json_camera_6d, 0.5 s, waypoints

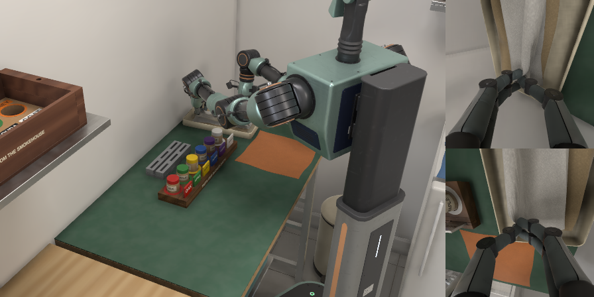R 81 -129 2137, -8 93 36, 38 -31 87, 0, tips 0 -5 146, 12 3 147, -12 5 147. L -84 -165 2187, 9 35 93, -36 88 -30, 0, tips 0 5 146, 12 -3 148, -12 -4 147. Base. Camera 1106, 2 -84 -54
{"right": {"position": [0.081, -0.129, 2.137], "rotation": [-0.924, -0.205, 0.324, 0.375, -0.309, 0.874], "gripper": 0.000, "thumb": [0.000, -0.005, 0.146], "index": [0.012, 0.003, 0.147], "middle": [-0.012, 0.005, 0.147]}, "left": {"position": [-0.084, -0.165, 2.187], "rotation": [0.928, 0.306, -0.210, -0.359, 0.884, -0.299], "gripper": 0.000, "thumb": [0.000, 0.005, 0.146], "index": [0.012, -0.003, 0.148], "middle": [-0.012, -0.004, 0.147]}, "base": [0.000, 0.000, 0.000]}

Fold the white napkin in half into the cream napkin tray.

{"right": {"position": [0.083, -0.174, 2.109], "rotation": [-0.924, -0.204, 0.324, 0.375, -0.310, 0.874], "gripper": 0.000, "thumb": [0.000, 0.019, 0.133], "index": [0.012, -0.013, 0.138], "middle": [-0.012, -0.014, 0.138]}, "left": {"position": [-0.083, -0.210, 2.157], "rotation": [0.928, 0.307, -0.210, -0.360, 0.884, -0.299], "gripper": 0.000, "thumb": [0.000, -0.018, 0.132], "index": [0.012, 0.016, 0.137], "middle": [-0.012, 0.015, 0.138]}, "base": [0.000, 0.000, 0.000]}
